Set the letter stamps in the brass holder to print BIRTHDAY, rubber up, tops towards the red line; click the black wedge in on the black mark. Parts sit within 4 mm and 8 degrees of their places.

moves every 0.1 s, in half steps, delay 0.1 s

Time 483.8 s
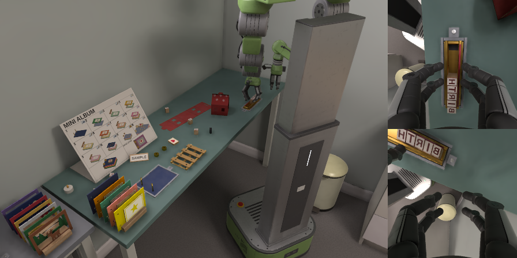C534 R628708674500600500518500598039t518473646i518528647m482527647r482473647e647639599 L588719653495598482419507558037t518526647i518473647m482474647r482527647e572641591

L482446487500494500500t500501500
L463440475500490500500
L435438456502484501500
L411436440502478501500
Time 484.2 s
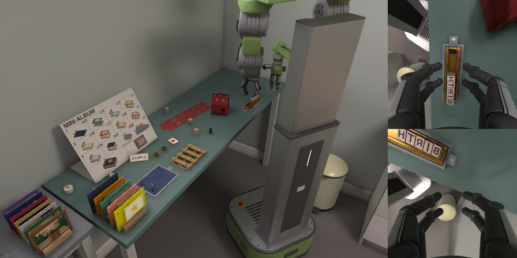C534 R628708674500600500518500598039t518473646i518528647m482527647r482473647e647639599 L583707650496598483416506554039t518527647i518472647m482472647r482527647e568643583

R497498496501500498500 L401436430500474500500
R496498496 L399436429500472500500
R487498487500498500500 L400440432502470501500
R472498470500492500500 L396448435502468501500
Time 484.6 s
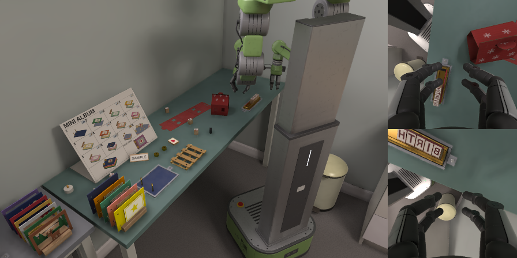C534 R627708674500600500518500598039t518473646i518528647m482527647r482473647e647638599 L562693636500599485407506536039t518528647i518472647m482472647r482528647e560642567

R447500445500484500500 L388464437501466503500
R426500425500478500500 L383482439501464503500
R411500413500472500500 L378494439501462503500
R407498409500466500500 L377498441501462503500
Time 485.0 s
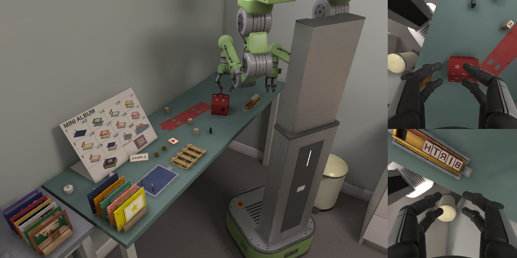C534 R614708661501600500505500600039t518473646i518528647m482527647r482473647e648638591 L539687623504599488401505511039t518528647i518472647m482472647r482528647e556641557

R408500407499462502500 L377498441501460503500
R410500408497460501500 L380496440503460504500
R409500410497458501500 L383488435503460504500
R407500409497458501500 L387480430502460505500
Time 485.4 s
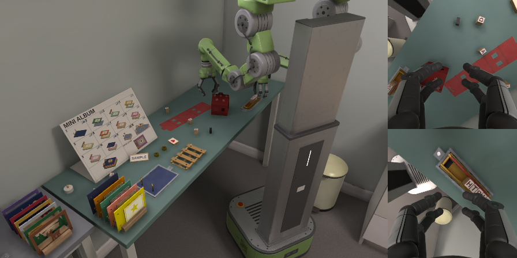C534 R594708642501600501477500597039t518473646i518528647m482527647r482473647e648638588 L513686611506599492402505482039t518528647i518472647m482472647r482528647e553641555

R408500407497456501500 L392474426502458505500
R408500407499454502500 L394470420502458505500
R410500408499454502500 L398468418500460504500
R410500408497454501500 L398466418500460504500
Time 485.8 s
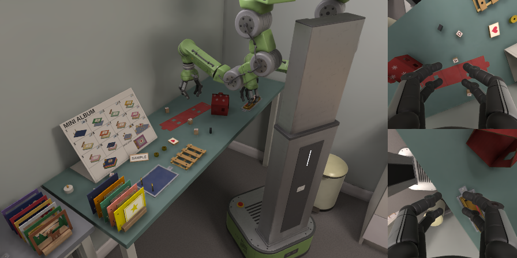C534 R574709622501600501447500585039t518473646i518528647m482527647r482473647e642638589 L490680595506600496412504454039t518528647i518472647m482472647r482528647e546637555

R407498409497456501500 L398466418502462505500
R407498409497456501500 L398466418502462505500
R408498407497458501500e426504492 L398466418500464504500e439450492
R410498408499460502500e421498488 L398466418500466504500e434448489
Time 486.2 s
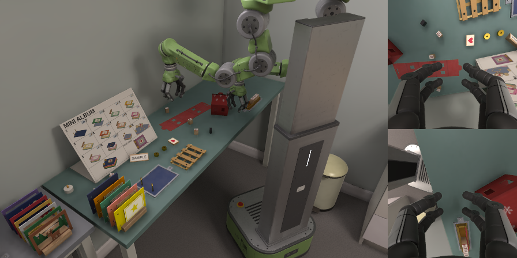C534 R555709603502600501422501563039t518473646i518528647m482527647r482473647e627637589 L467673578505600499428503430039t518528647i518472647m482472647r482528647e533631554

R408498407498462504500 L400466419499466506500e426460488
R410500408497466501500 L400468419499468506500
R411496411497470501500 L399466420500470504500
R414496417499474502500 L399466420500474504500
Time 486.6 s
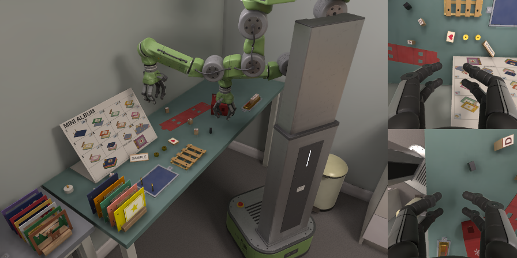C534 R532709581502600500407501538039t518473646i518528647m482527647r482473647e607633583 L442666559502600500449502414039t518528647i518472647m482472647r482528647e515623551

R431498432499484502500 L400466423500476504500
R452496449498492504500 L407466427500480504500
R473496469 L427472441498488504500
R489496486 L450478457
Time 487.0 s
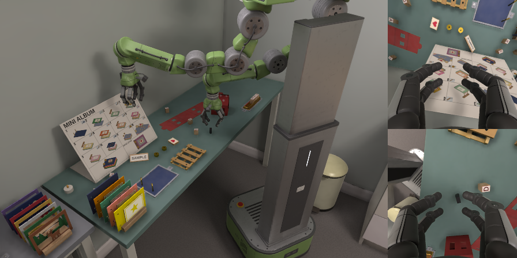C534 R521709570501600500405501530039t518473646i518528647m482527647r482473647e595628578 L424660546501600501461501408039t518528647i518472647m482472647r482528647e498613545

R498498495 L470484476
L487490487
R502496501500500500500
hold
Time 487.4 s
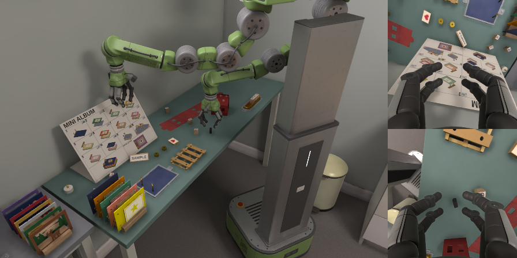C534 R520709569501600500405501530039t518473646i518528647m482527647r482473647e594627578 L418658541501600500462500408039t518528647i518472647m482472647r482528647e493610543

R503498499
hold
L503498499
hold
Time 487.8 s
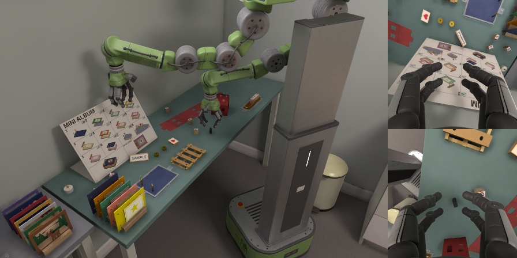C534 R520709569501600500405501530039t518473646i518528647m482527647r482473647e594627578 L417658541500600500462500408039t518528647i518472647m482472647r482528647e493610543

R504498500
hold
R504498500
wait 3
B504501503
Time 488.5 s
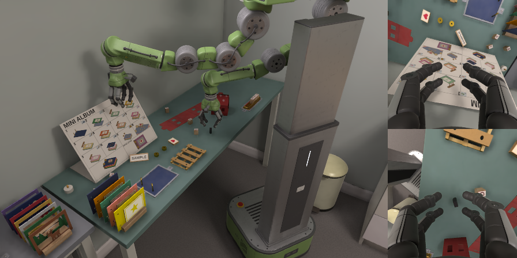C534 R520709569501600500405501530039t518473646i518528647m482527647r482473647e594627578 L417658541500600500462500408039t518528647i518472647m482472647r482528647e493610543

B514506513
B527513525
L495504504500500500500 B537518534
B541519537
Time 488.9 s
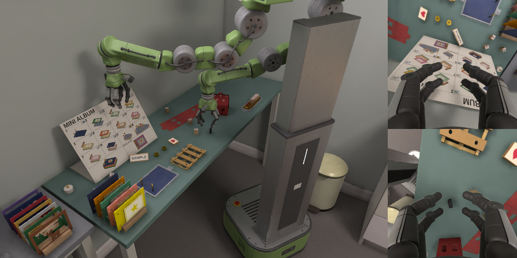C534 R509708569500600500403500522039t518473646i518528647m482527647r482473647e584627584 L409658533500600500469500405039t518528647i518472647m482472647r482528647e485610543

B537517533
B526512523
B511505511
hold
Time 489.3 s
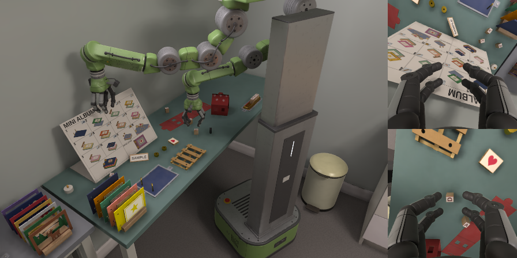C534 R497710572502600500401502517039t518473646i518528647m482527647r482473647e572627590 L399660531501600500475500403039t518528647i518472647m482472647r482528647e477611542

hold
hold
hold
hold
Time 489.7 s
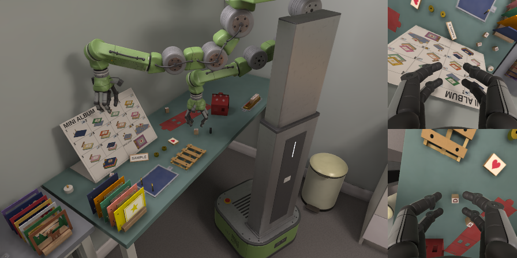C534 R502708570500600501401500517039t518473646i518528647m482527647r482473647e573627590 L404657528499600501475500403039t518528647i518472647m482472647r482528647e478611542

hold
hold
hold
hold
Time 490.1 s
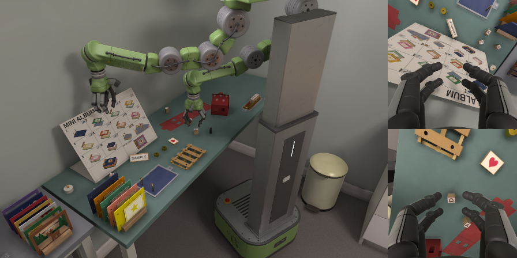C534 R499709571501600500401501517039t518473646i518528647m482527647r482473647e572627590 L401659529500600500475500403039t518528647i518472647m482472647r482528647e477611542

R508504498t500502500i500497500m500497500r500503500
R503516499t500501500i500497499
R499528502t500506499i500490498m500490498r500510498
R499536502501502503500t500500501i500499500m500499500r500501500 L498502503
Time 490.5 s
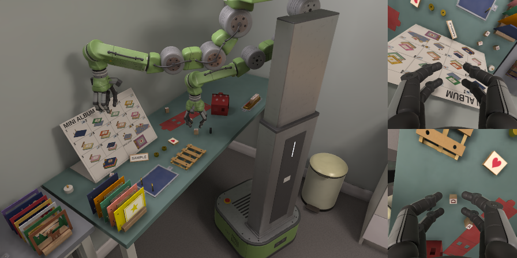C534 R500712570501600500401501517033t518475646i518524646m482524646r482477646e571627590 L402658529500600500475500403039t518528647i518472647m482472647r482528647e477611542

R502538501t500505499i500493498m500493498r500507498
R506536499t500500501i500503501m500503501r500497501
R506530499
R506524499
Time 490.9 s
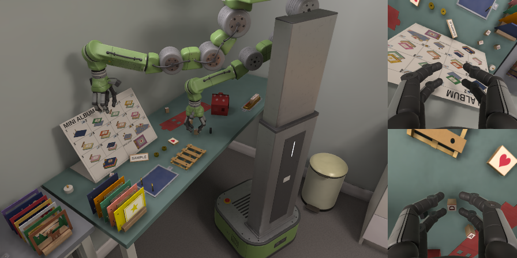C534 R500721571500600500402500518031t518477647i518523646m482523646r482477646e570629589 L402658529500600500475500403039t518528647i518472647m482472647r482528647e477611542

R504514501
R503506499
R503502499
hold
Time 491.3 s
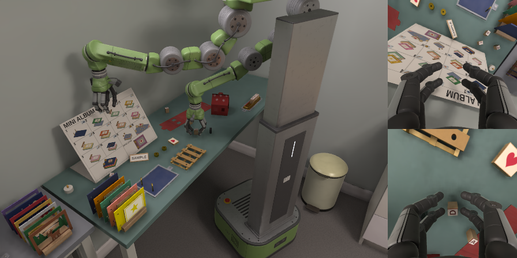C534 R500723571500600500402500518032t518476647i518524646m482524647r482476647e569629589 L402658529500600500475500403039t518528647i518472647m482472647r482528647e477611542

hold
Rt500503500i500497500m500497500r500503500
Rt500506500i500495500m500495500r500505500
hold
Rt500504500i500495500m500495500r500505500
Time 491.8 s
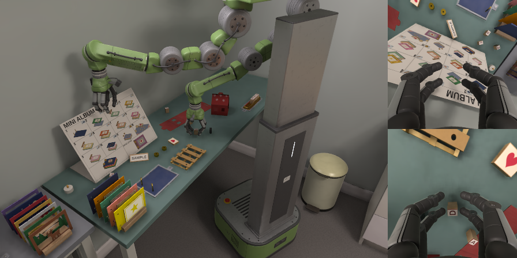C534 R500723571500600500402499518023t518481647i518520646m482520647r482480647e569629589 L402658529500600500475500403039t518528647i518472647m482472647r482528647e477611542

Rt500503499i500496499m500496499r500504499
Rt500508497i500490496m500489496r500511496
Rt500501500i500499500m500498500r500501500
Rt500498501
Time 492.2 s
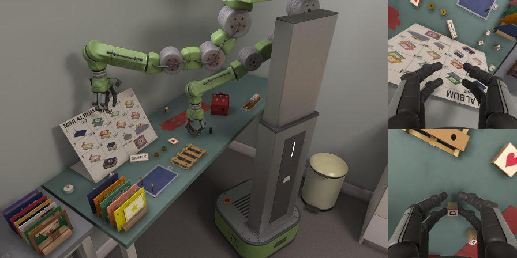C534 R500723571500600500402500518011t518487645i518514644m482517646r482483646e569629589 L402658529500600500475500403039t518528647i518472647m482472647r482528647e477611542

Rr500501501
hold
Rm500498500
hold
Rr500502499
Rm500497499
Rr500503499
hold
R503496499m500497499
R503490499
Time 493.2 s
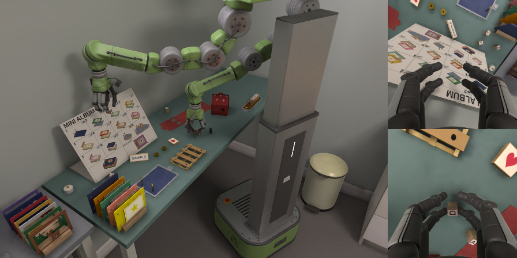C534 R500723571500600500402500518017t518483647i518516646m482518647r482482647e569629589 L402658529500600500475500403039t518528647i518472647m482472647r482528647e477611542

R504480501
R504468501r500504499
R508456503
R514444507500502500500m500496499
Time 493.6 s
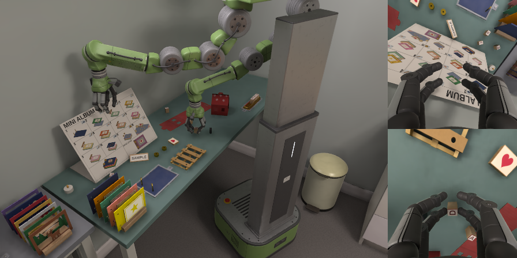C534 R500718571499600500402499518017t518483647i518516646m482518647r482482647e572629590 L402658529500600500475500403039t518528647i518472647m482472647r482528647e477611542

R538450519500504500500
R574470541500508500500
R601490557501510498500
R610500566499512497500r500504498
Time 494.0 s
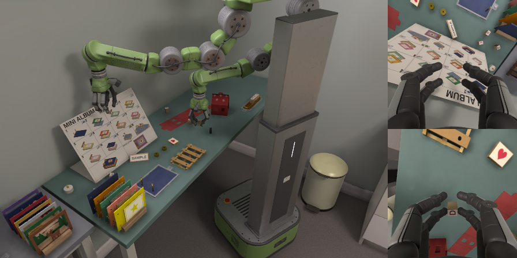C534 R510709577499600500402499522017t518483647i518517646m482517647r482482647e589634596 L402659529500600500475500403039t518528647i518472647m482472647r482528647e477611542

R610502566499514497500e607530535
R611504568501516498500m500496498r500505498
R607504571501516498500
R605504574501516498500m500495498
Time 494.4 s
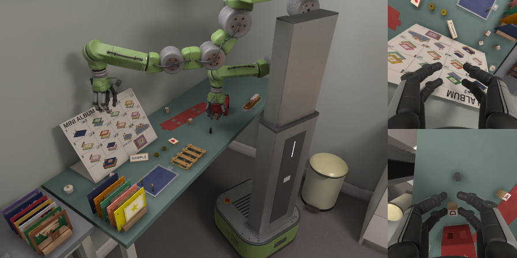C534 R534709591499600500405499532017t518483647i518517646m482517647r482483646e613639603 L402658529500600500475500403039t518528647i518472647m482472647r482528647e477610542

R603506576501518498500
R603506580501518498500
R598506587501516498500m500495499r500505499
R588504594501516498500
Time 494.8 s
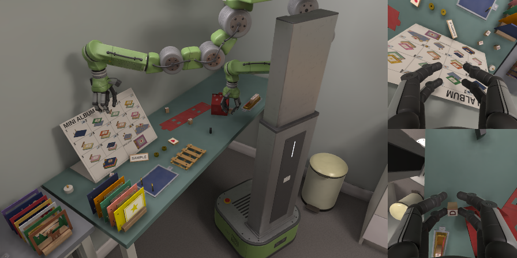C534 R555710608499600499410499543017t518483647i518517646m482517646r482483646e634638604 L402658529500600500475500403039t518528647i518472647m482472647r482528647e477610542

R582504600502516497500
R578504602502514497500
R573506603501512498500
R568506602501512498500
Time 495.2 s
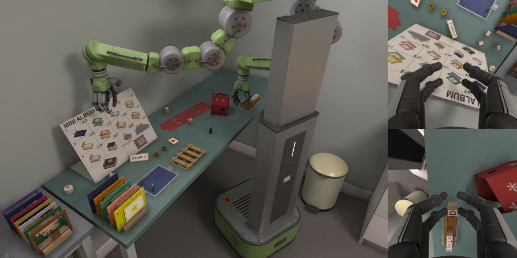C534 R573711632499600499416500554017t518483647i518517646m482517647r482483647e641637598 L402658529500600500475500403039t518528647i518472647m482472647r482528647e477610542

R563504592503508499500
R550502573503504499500m500494498
R535502551
R521502529r500506498
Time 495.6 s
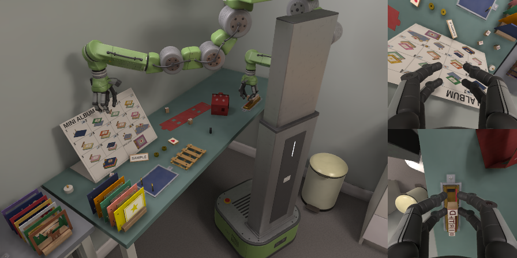C534 R582711647499600499418500557017t518483647i518517646m482517647r482483647e637638594 L402658529500600500475500403039t518528647i518472647m482472647r482528647e477611542

R511502512
R505502503
hold
hold
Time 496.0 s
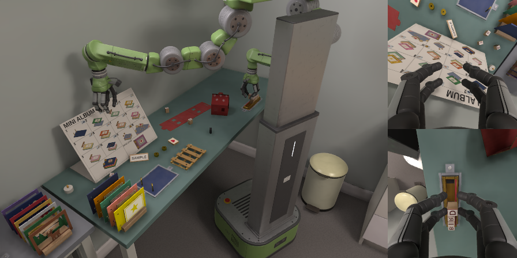C534 R584711649500600499418500557017t518483647i518517646m482517647r482483647e637638594 L402658529500600500475500403039t518528647i518472647m482472647r482528647e477611542

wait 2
Rm500494498
hold
R500500500
hold
Rm500493498
hold
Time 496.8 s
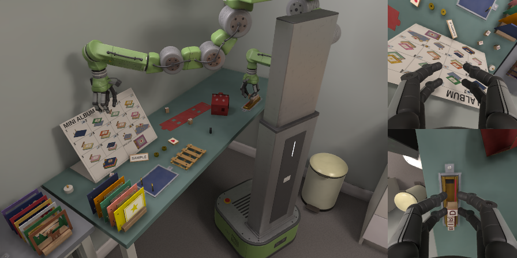C534 R584712649500600500418500557017t518483647i518517646m482517647r482483647e637638595 L402658529500600500475500403039t518528647i518472647m482472647r482528647e477611542

hold
R505500496500502500500r500507498
R506502495
R506506495
R506508495503500499500
R506512495
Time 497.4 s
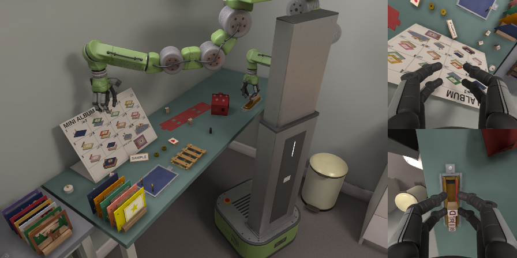C534 R585713648500600500418500558017t518483647i518517646m482517647r482483647e638638594 L402658529500600500475500403039t518528647i518472647m482472647r482528647e477611542

R504518498500500500500
R504522501
R505522503
R504522501
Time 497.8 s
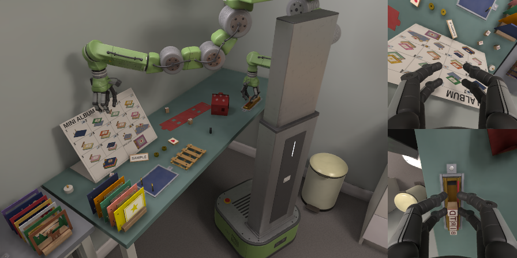C534 R585717648501600500418500558017t518483647i518517646m482517647r482483647e637639594 L402658529500600500475500403039t518528647i518472647m482472647r482528647e477611542

R503520499
R503516499
R503510499
R503506499
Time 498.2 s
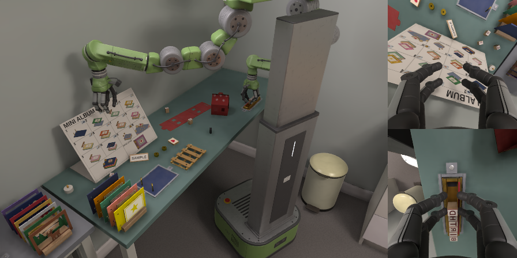C534 R585721649501600500418500558017t518483647i518517646m482517647r482483647e637640594 L402658529500600500475500403039t518528647i518472647m482472647r482528647e477611542

R503504499
hold
hold
hold
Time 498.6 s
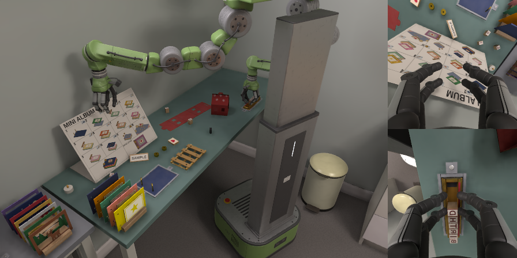C534 R585721649500600500418500558017t518483647i518517646m482517647r482483647e637641594 L402658529500600500475500403039t518528647i518472647m482472647r482528647e477611542

Rt500494500i500506500m500499499r500501498
Rm500501499r500499498
Rm500502499r500499499
Rm500502499r500498499
Rm500502499r500497500
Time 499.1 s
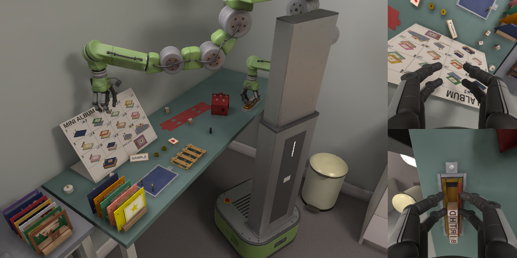C534 R585721649500600500418500558029t518477647i518522646m482519646r482481645e637641594 L402658529500600500475500403039t518528647i518472647m482472647r482528647e477611542

Ri500501500m500503500r500496501
Rm500503501
hold
hold
R503494499t500495500i500505500m500505500r500495500
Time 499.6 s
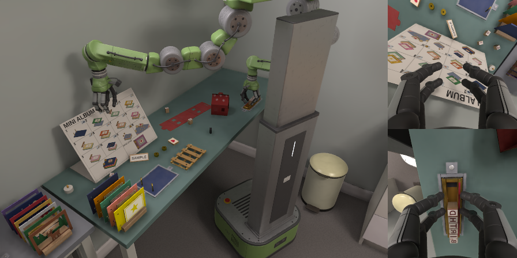C534 R585721649500600500418500558029t518477647i518523646m482522646r482478646e637641594 L402658529500600500475500403039t518528647i518472647m482472647r482528647e477611542

R503486499
R502472501m500504500
R499460497i500501500e505494496
R489454480500494500500e511494498
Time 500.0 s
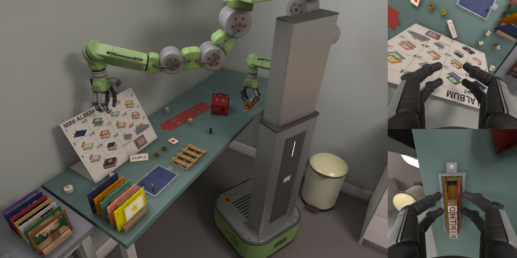C534 R585716648500600500418500558039t518473647i518527646m482527646r482473646e638639594 L402658529500600500475500403039t518528647i518472647m482472647r482528647e477611542

R474454460500484500500
R450462435500472500500
R434472412497462501500e512504528 Le498498499
R427476401497454501500
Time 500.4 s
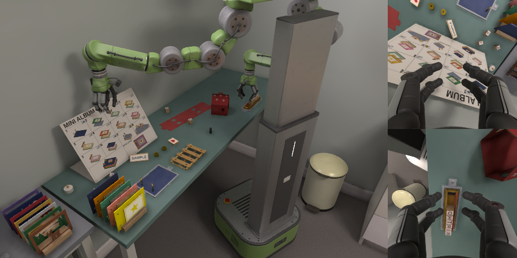C534 R575707635500600501409500541039t518472647i518527646m482527646r482473646e641638596 L402658529500600500475500403039t518528647i518472647m482472647r482528647e477610542

R422478401499448502500
R416482411499444502500
R407490424497444501500
R394502442497442501500
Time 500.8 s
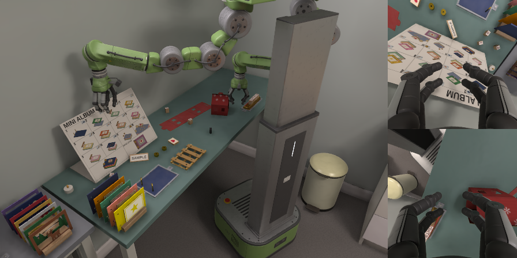C534 R557704616500600501400500502039t518472647i518527646m482527646r482473646e633639604 L402658529500600500475500403039t518528647i518472647m482472647r482528647e477610542

R386510458497440501500
R380514466497442501500
R379516468499444502500
R379518468499446502500
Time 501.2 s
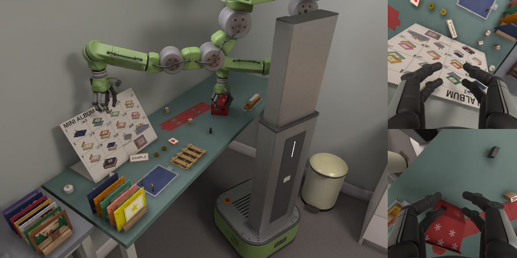C534 R531707608501600501408501460039t518472647i518527646m482527646r482473646e608641605 L402658529500600500475500403039t518528647i518472647m482472647r482528647e477610542

R381518469499448502500
R382518468498454503500
R388518469498462503500
R408516476499474504500
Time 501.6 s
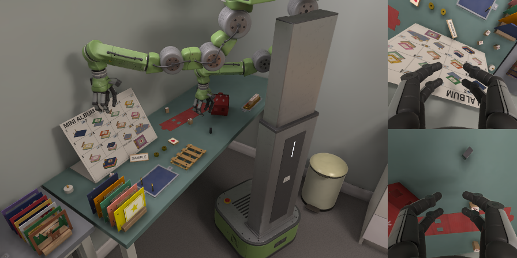C534 R506712601501600500427501432039t518472647i518527646m482527646r482473646e582636603 L402658529500600500475500403039t518528647i518472647m482472647r482528647e477611542

R432510485501486503500
R462506491
R481500496
R496500499
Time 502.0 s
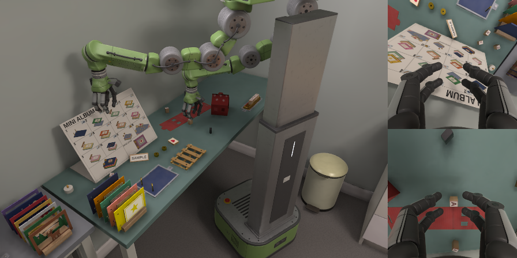C534 R495714598501600500431501427039t518472647i518527646m482527646r482473646e570630602 L402659529500600500475500403039t518528647i518472647m482472647r482528647e477611542

hold
hold
hold
hold
R503506499t500501500
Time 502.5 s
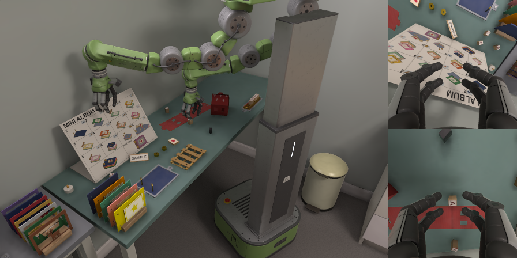C534 R495714598500600500431500428039t518472647i518527646m482527646r482473646e570630602 L402658529500600500475500403039t518528647i518472647m482472647r482528647e477610542

R504516498t500505499i500494499m500494499r500506499
R505526496501500503500t500502500i500498500m500499500r500501500
R504530498t500503499i500496499m500496499r500504499
R506530499t500508498i500489497m500490497r500510497
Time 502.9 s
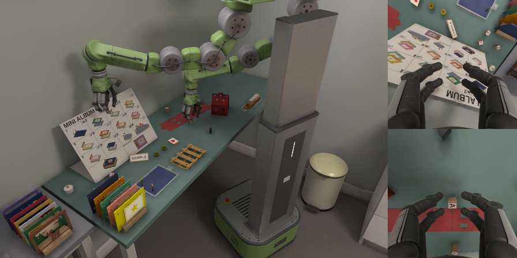C534 R495718598500600500431500427033t518475646i518524646m482524646r482476646e569631602 L402658529500600500475500403039t518528647i518472647m482472647r482528647e477610542

R504524501t500501500i500498500m500499500r500502500
R503516499t500505499i500492499m500493499r500507499
Rt500496501i500506502m500505502r500495502
R503500499
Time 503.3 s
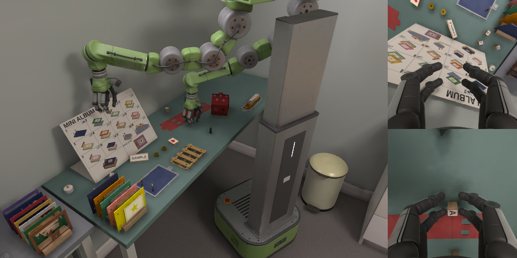C534 R495723598500600500431500428021t518480645i518518645m482519645r482482645e567631602 L402658529500600500475500403039t518528647i518472647m482472647r482528647e477610542

Rr500494502
Rr500497501
Rt500502500i500498500m500498500r500502500
Rt500504500i500495500m500496500r500505500
